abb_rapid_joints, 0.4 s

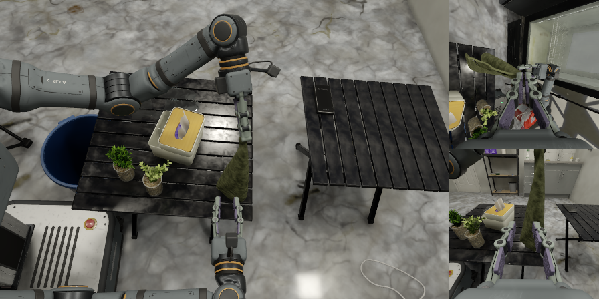R joints 41 -4 58 77 -89 99, 613 40 698, 0 99 -17, 100 0 0, 34. L joints 60 15 72 59 -111 32, 644 168 836, 22 -68 -70, 9 -70 71, 2. Torso joints 399. Camera 540 -233 1470, 8 49 -87, 100 -1 8
T_ROB_R: MoveAbsJ [41.0,-3.7,58.1,77.3,-89.5,99.4], vmax, fine, tool0;
T_ROB_R: g_MoveTo 33.8;
T_ROB_L: MoveAbsJ [59.6,14.5,72.4,58.6,-110.7,31.6], vmax, fine, tool0;
T_ROB_L: g_MoveTo 2.2;
Set_torso [399.0];

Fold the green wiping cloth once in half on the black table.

T_ROB_L: MoveAbsJ [59.6,14.6,72.4,58.7,-110.7,31.6], vmax, fine, tool0;
T_ROB_L: g_MoveTo 0.0;
